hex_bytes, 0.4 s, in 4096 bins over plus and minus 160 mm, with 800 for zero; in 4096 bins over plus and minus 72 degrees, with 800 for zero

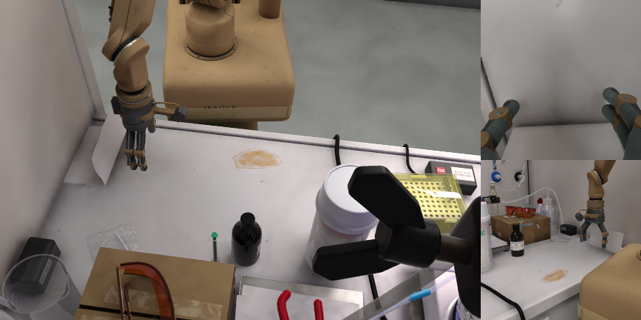R -167 687 603, 0 100 0, -13 0 -99, 82, tips 0 -49 122, 10 47 123, -10 48 123. Camera 1638, 2 77 64, 100 -2 0

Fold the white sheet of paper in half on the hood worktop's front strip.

67E7E9837800800800390800800800800800800800800800
